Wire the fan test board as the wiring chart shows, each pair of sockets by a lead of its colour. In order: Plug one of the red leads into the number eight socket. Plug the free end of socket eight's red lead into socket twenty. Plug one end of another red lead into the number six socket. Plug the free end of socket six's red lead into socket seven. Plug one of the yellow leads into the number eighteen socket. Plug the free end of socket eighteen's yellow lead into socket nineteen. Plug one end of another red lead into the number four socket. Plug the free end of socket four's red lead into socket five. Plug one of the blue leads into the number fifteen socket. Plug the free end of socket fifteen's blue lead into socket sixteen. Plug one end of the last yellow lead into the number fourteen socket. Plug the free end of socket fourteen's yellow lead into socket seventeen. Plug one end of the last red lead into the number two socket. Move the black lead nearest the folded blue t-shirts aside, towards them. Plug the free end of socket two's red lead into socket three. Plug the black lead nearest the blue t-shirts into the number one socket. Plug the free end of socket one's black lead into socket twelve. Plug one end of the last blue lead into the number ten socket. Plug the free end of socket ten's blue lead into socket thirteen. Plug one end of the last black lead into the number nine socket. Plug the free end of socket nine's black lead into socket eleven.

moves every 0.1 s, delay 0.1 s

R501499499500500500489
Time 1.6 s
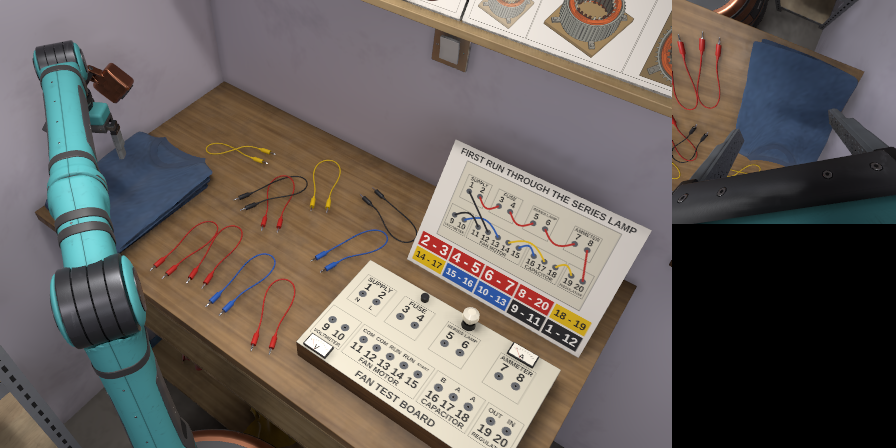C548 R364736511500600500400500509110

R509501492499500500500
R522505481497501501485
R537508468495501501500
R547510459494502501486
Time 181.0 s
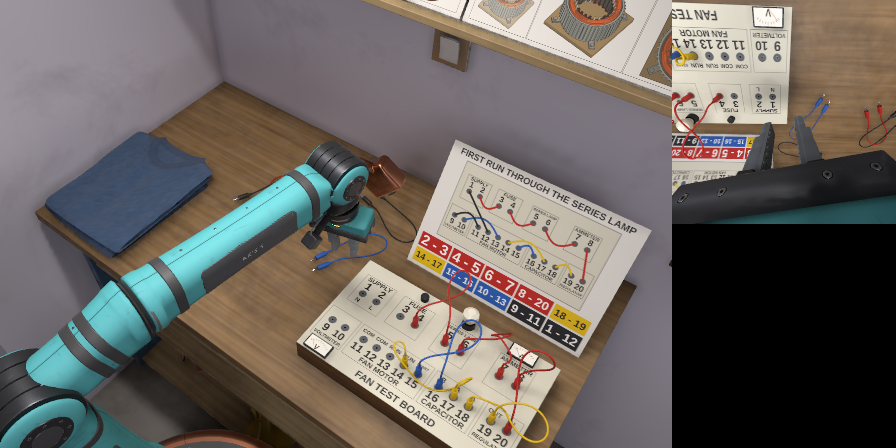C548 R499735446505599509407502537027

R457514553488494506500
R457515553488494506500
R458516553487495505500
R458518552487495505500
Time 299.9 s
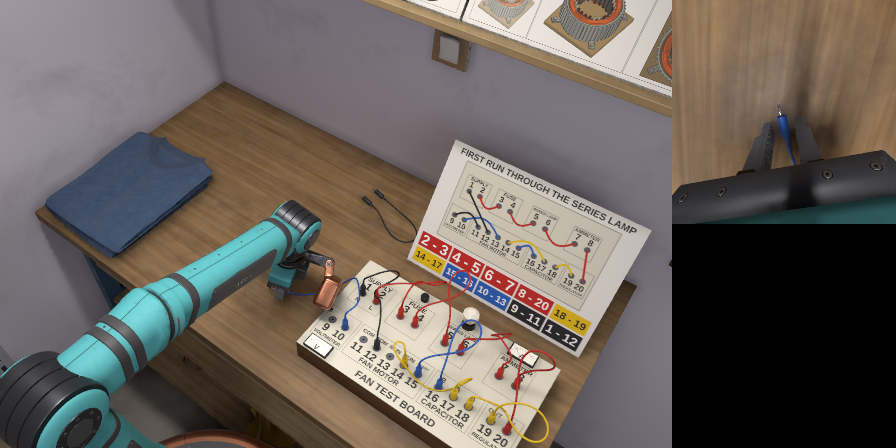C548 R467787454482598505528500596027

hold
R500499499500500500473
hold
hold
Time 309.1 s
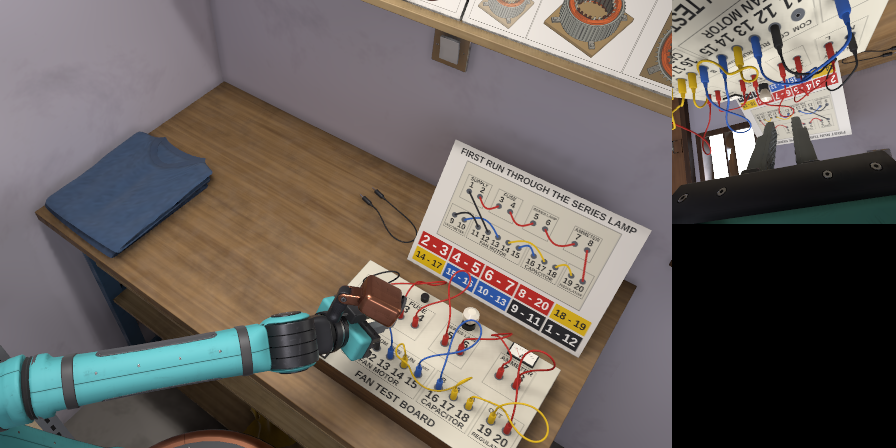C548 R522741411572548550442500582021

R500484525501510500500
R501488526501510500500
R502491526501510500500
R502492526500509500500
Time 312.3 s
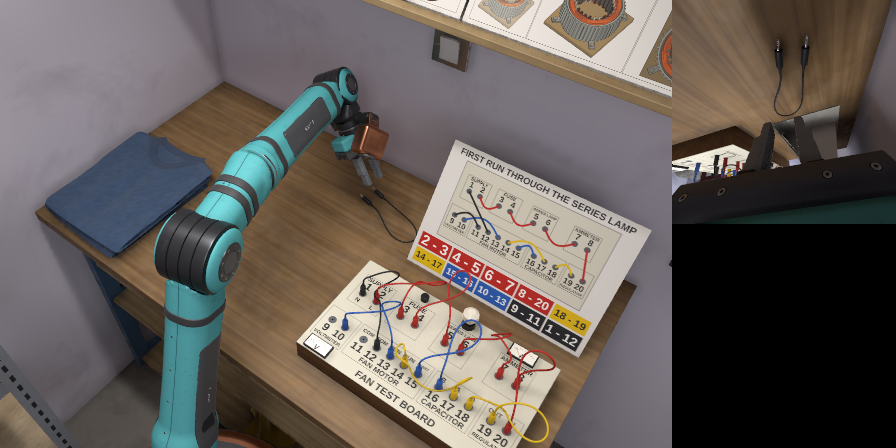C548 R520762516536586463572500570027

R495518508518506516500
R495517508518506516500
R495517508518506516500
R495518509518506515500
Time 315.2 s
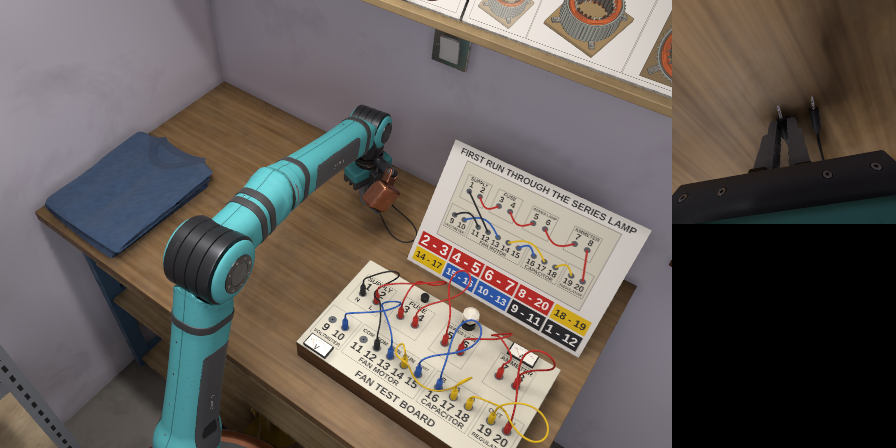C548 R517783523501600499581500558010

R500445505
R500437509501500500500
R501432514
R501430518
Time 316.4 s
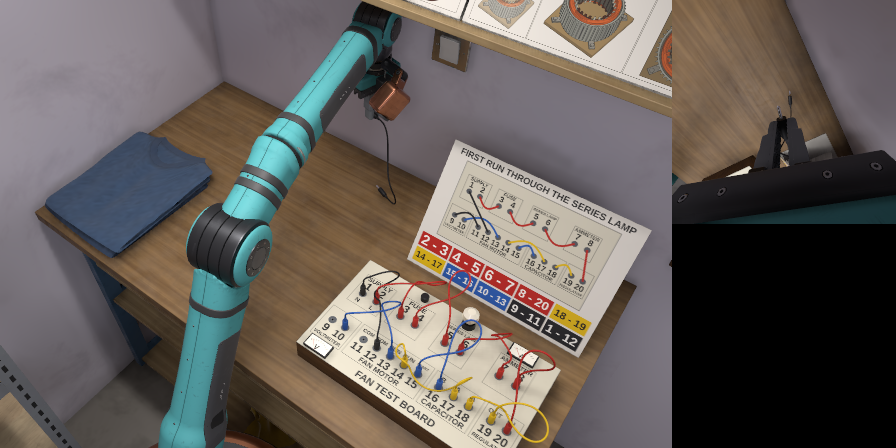C548 R519729537500600500581500559010

R499498500
hold
hold
hold
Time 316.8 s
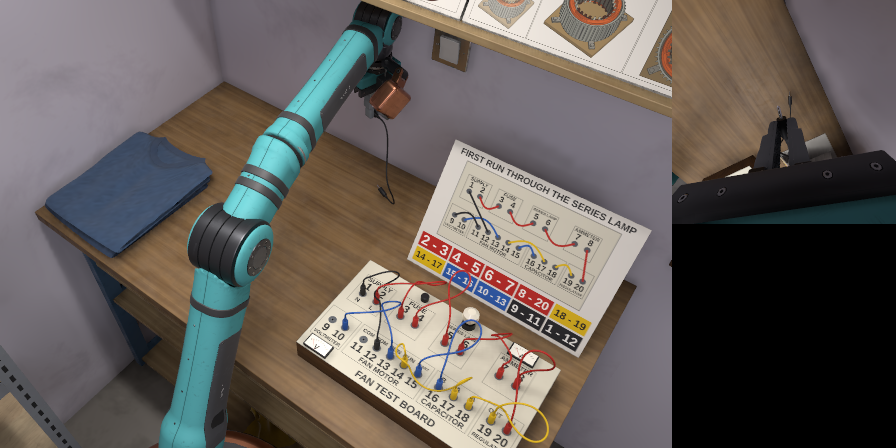C548 R519729537500600500581500559010

R484497484499499499500
R469496469497497497500
R454494455495496496500
R449494450494495495500
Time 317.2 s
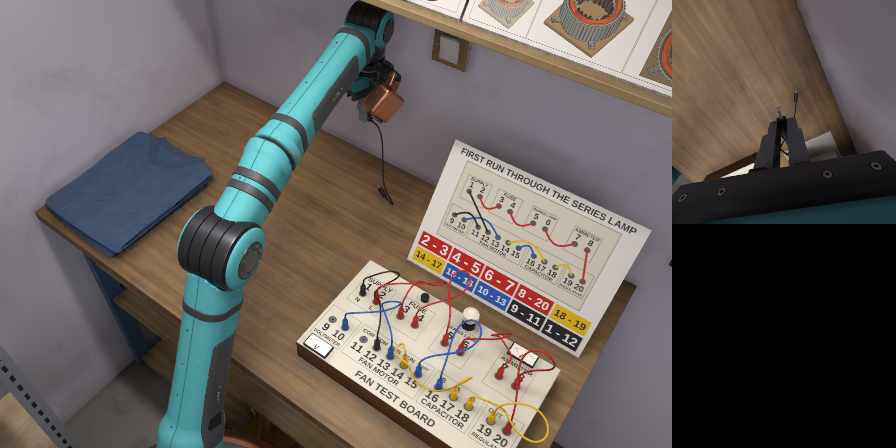C548 R511728530503600497579500561010

R447495449494495495500
R448495448494495495500
R447493447494495495500
R447492447494495495500
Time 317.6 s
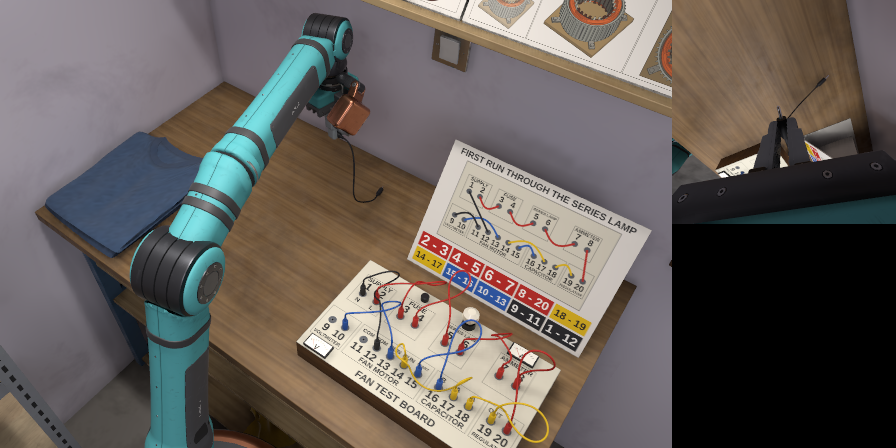C548 R494727513509599491576499565010

R447490448494494495500
R448486449494494495500
R450479451494495495500
R453470453494495494500
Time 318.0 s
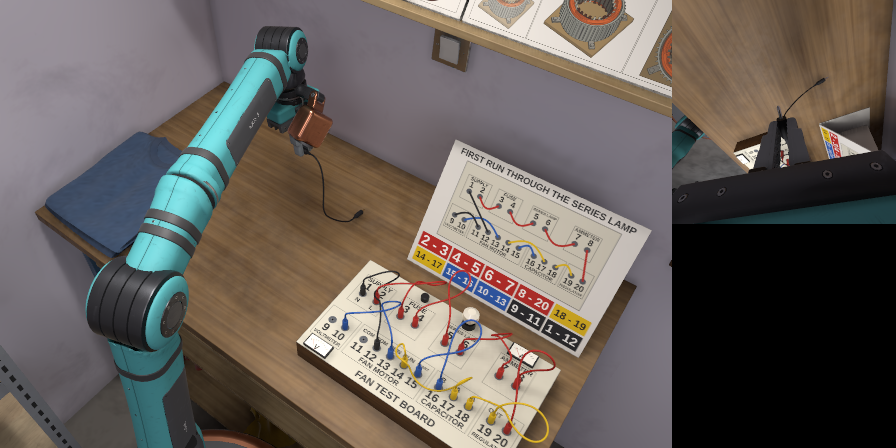C548 R476723497516598485571499570010

R461456461494495494500
R468448467494494495500
R468460467494495495500
R465483462494495494500
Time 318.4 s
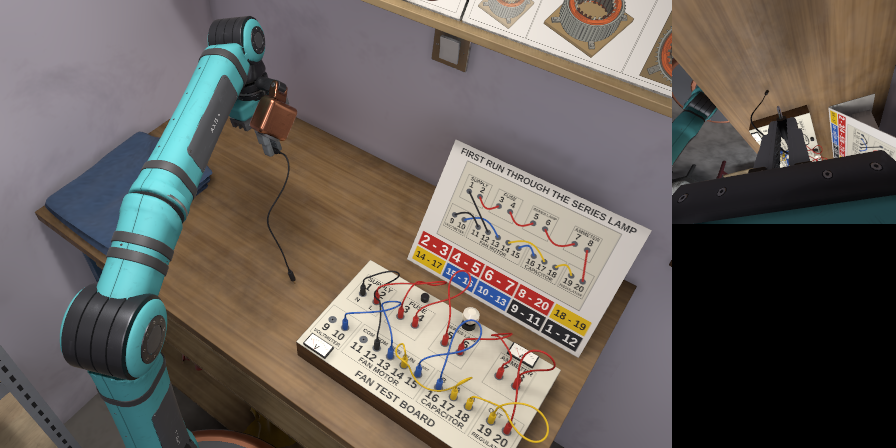C548 R466711486522596481567499574010

R468514459494495493500
R477537460493495492500
R494554465492495490500
R508560469490495488500
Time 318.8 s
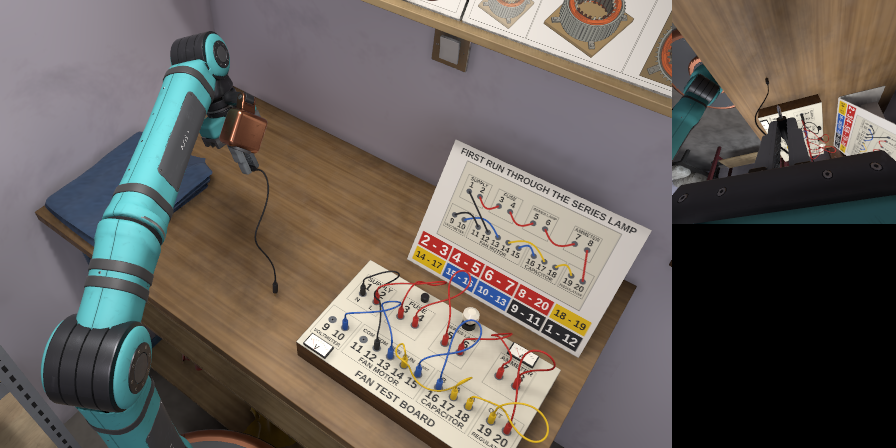C548 R456718472533591474562500578010

R520559468490494486500
R529555465490494486500
R535547459490494485500
R540541456490495485500
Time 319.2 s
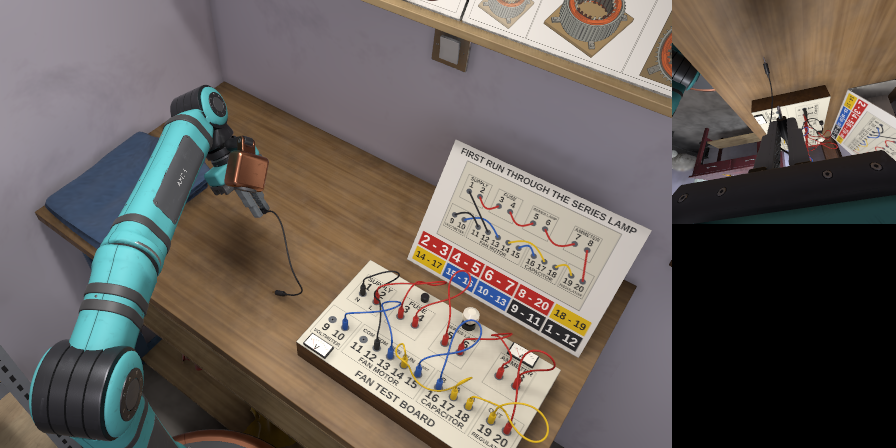C548 R464737461548581466557500582010

R544535453490495484500
R546532451491495484500
R547529449491494484500
R547527450491494484500
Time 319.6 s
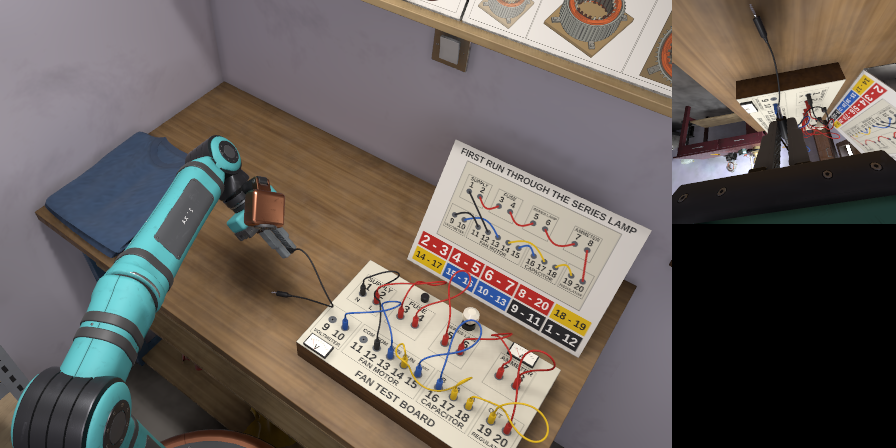C548 R478749445563567461552500585010

R545527453492494484500
R543527457493495485500
R537527465494496488500
R531525474495497491500
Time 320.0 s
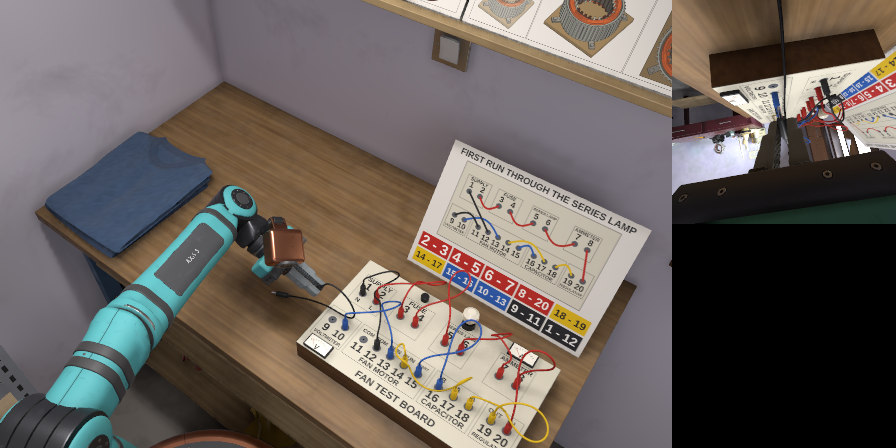C548 R493759430576552460547500588010

R524523483497498494500
R518519489
R511512493
R505506496
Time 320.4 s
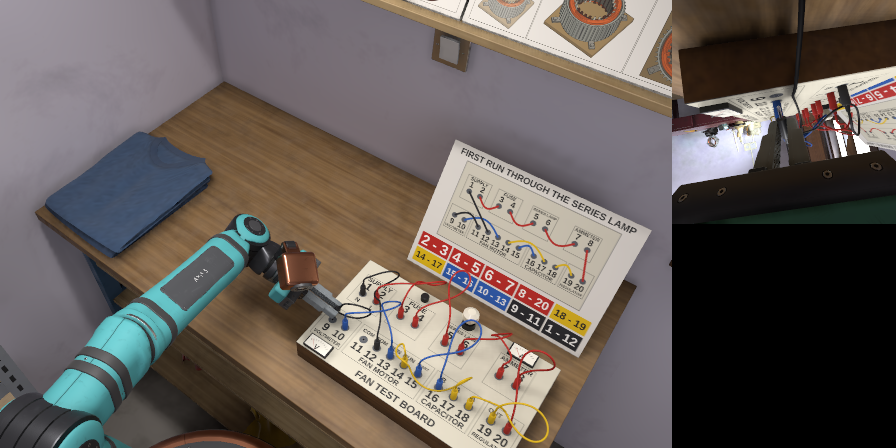C548 R499766426579547460545500589010

hold
hold
hold
hold
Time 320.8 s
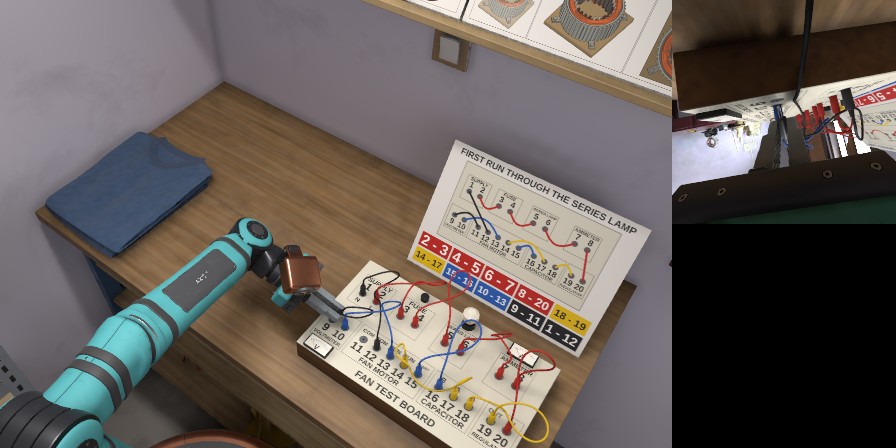C548 R500766426579547460545500589010

R500499499500500500507
R501501499
R501503499
R500505499
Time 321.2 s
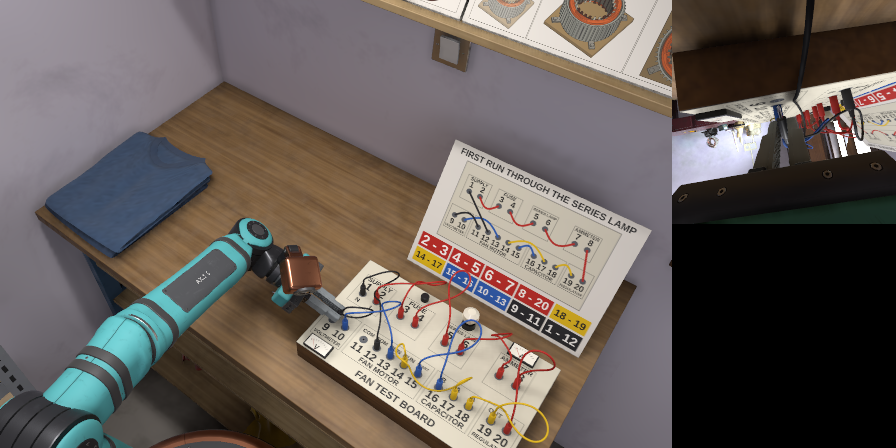C548 R500767426579547460545500589011

R498505500
R497505500
R496503501
R495501502
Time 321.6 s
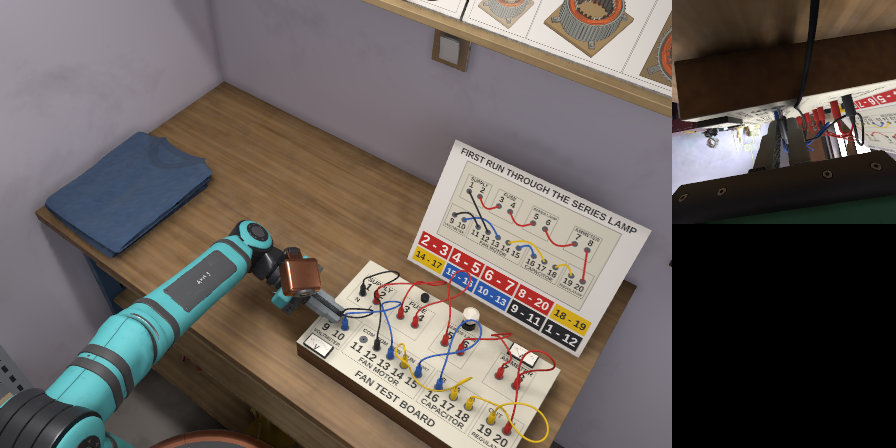C548 R500768426579546460545500589011

R493500502
R492499503501500501507
R492499503
R492499503
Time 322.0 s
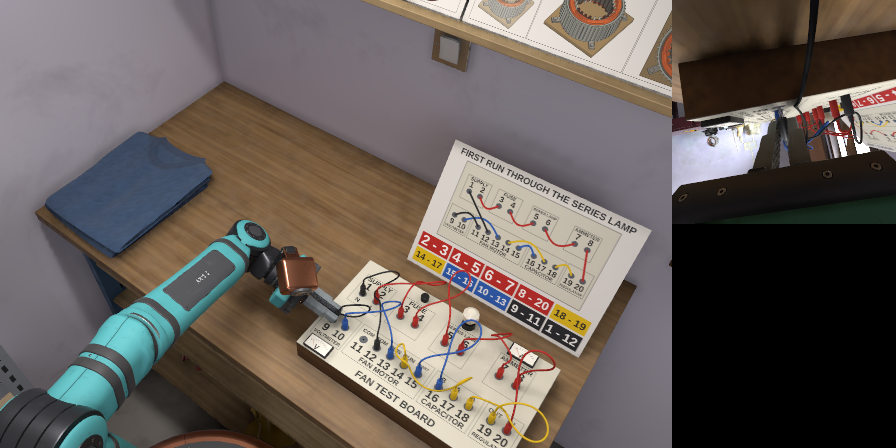C548 R498768427579546460545500589012

R493499503501500502507
R493500502
R495501501
R497502500
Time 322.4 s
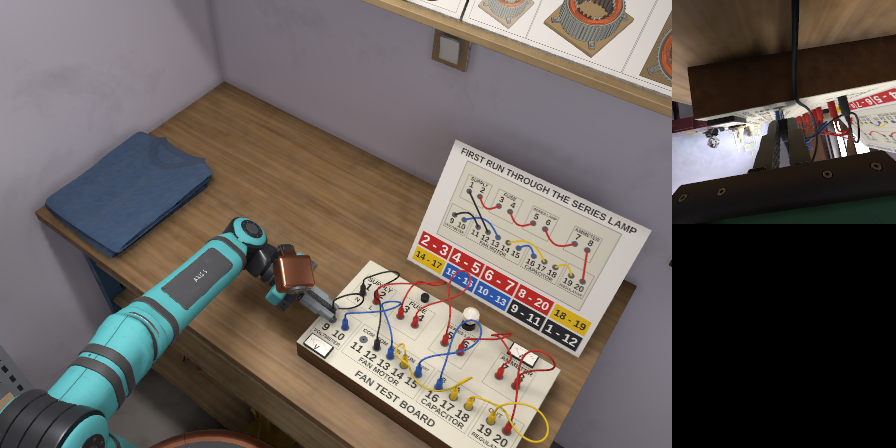C548 R496768427579547460545500589011

hold
hold
R499502499500500501500
hold
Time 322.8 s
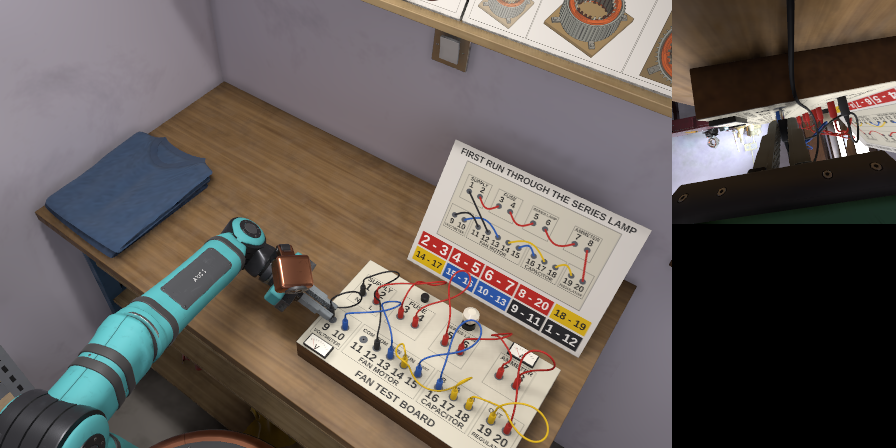C548 R496768428579546460545500589011

hold
hold
R500500499500500500505
R500501499
R501503499
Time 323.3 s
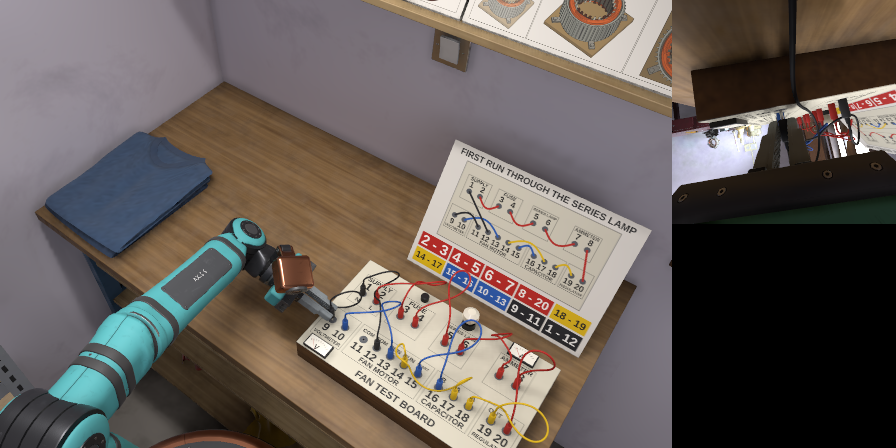C548 R496769428579547460545500589011

R501505498
R502506498
R502507498
hold
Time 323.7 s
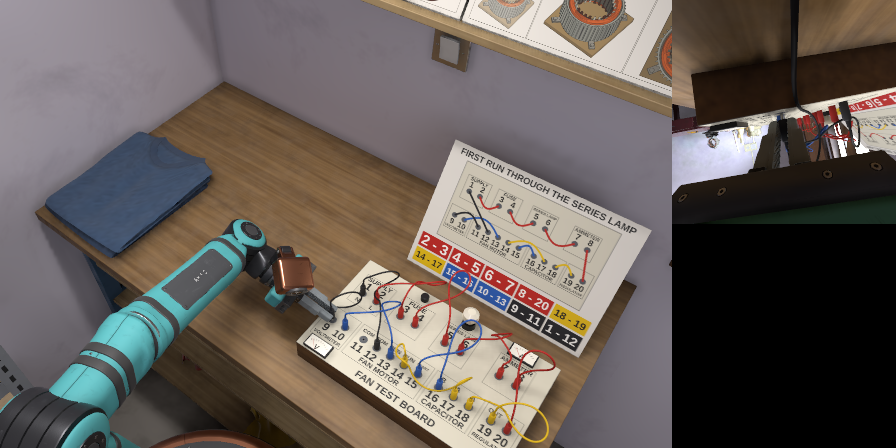C548 R496770428579547460545500589011

hold
R500499499
hold
hold
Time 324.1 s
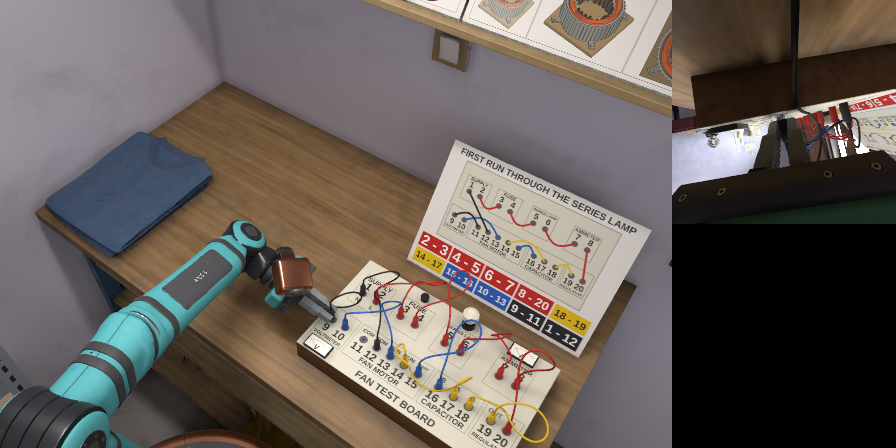C548 R496770428579547460545500589011

hold
R500499499500500499510
R500499499500500499508
hold
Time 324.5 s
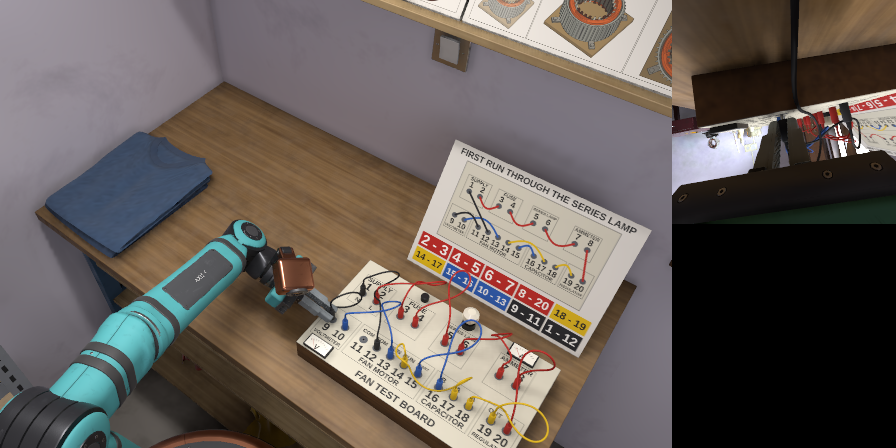C548 R496770428579547460545500589021

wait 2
R500499499
R501498499
R501496499501500501500
R500493499
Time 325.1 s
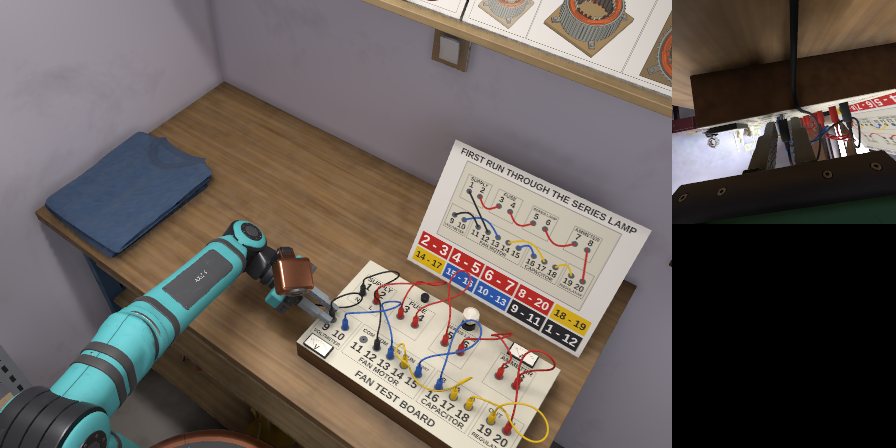C548 R496770427579547460545500589019

hold
R499495499500500500500
hold
hold
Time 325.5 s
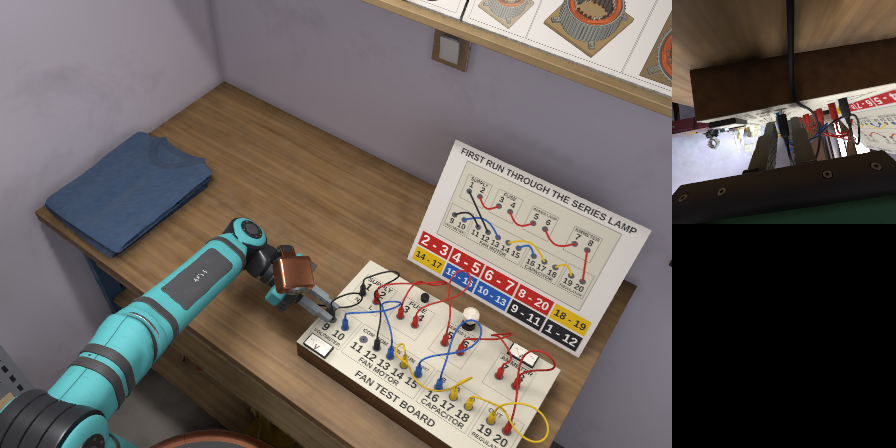C548 R496768427579547460545500589019

R500499499500500500481
hold
hold
hold
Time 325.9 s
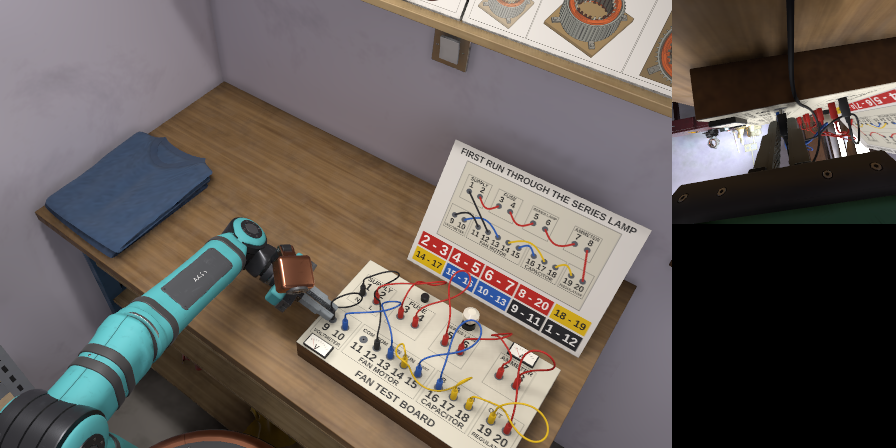C548 R496768427579547460545500589010

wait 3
R500502499
R500504499
R500507499
R501508499
R501509498
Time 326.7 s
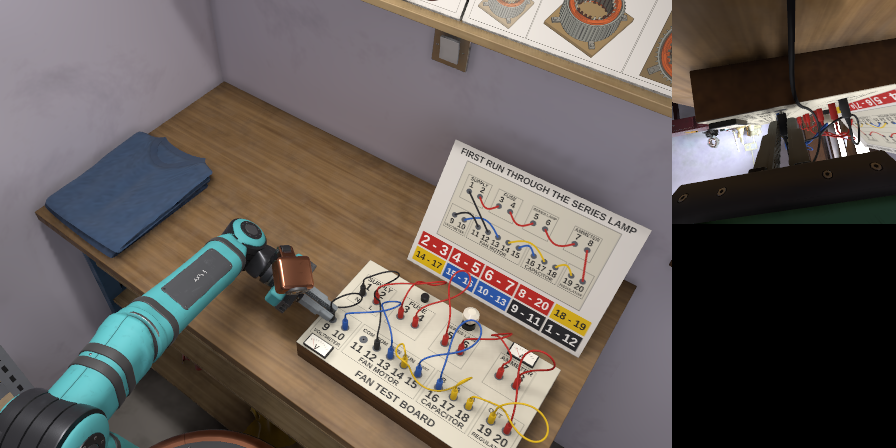C548 R496769427579546460545500589010

R502509498
hold
hold
hold
